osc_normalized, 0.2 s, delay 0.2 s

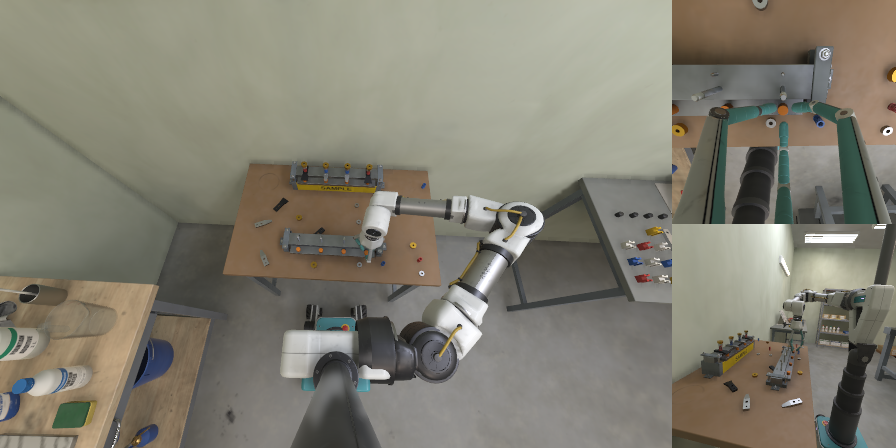R 373 -126 62, 1 -2 -100, -53 -84 1, 27, tips 0 -20 200, 18 10 200, -18 10 200. Base. Camera 57 -6 1031, 41 1 -91, 2 -100 0

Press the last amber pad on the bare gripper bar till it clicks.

[0.000, 0.000, 0.000, 0.000, 0.000, 0.000, 0.69, 0.000, 0.000, 0.000, 0.000, 0.000, 0.000, 0.000, 0.000, 0.000, 0.000, 0.000, 0.000]
